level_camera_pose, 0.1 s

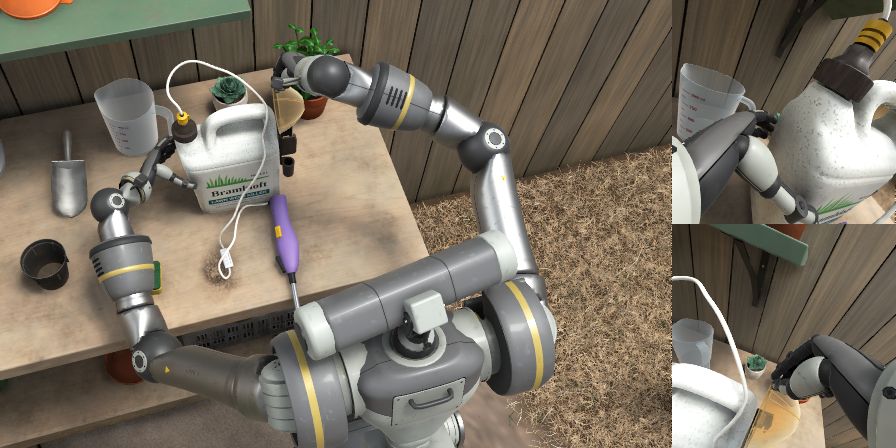R -38 1237 1008, -36 93 3, -16 -9 98, 0, tips 13 34 105, 20 43 105, 5 42 105, -8 34 56, -18 32 50. L -221 1408 937, 90 34 27, 28 2 -96, 81, tips 13 20 98, 19 -104 95, 4 -101 100, -12 -97 98, -23 -92 83. Camera 1556, 5 87 49, 100 -6 0
R490809502464593503484491598000t500500500i500500500m500500500r500500500l500500500 L445852484590534527528502404081t500500500i500500500m500500500r500500500l500500500

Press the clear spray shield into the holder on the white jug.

R490812502465594503484491598000t506538474i495481489m497481486r500500497l500500498 L445852485590534527529501404081t501491504i500502501m499507502r500501500l500499498
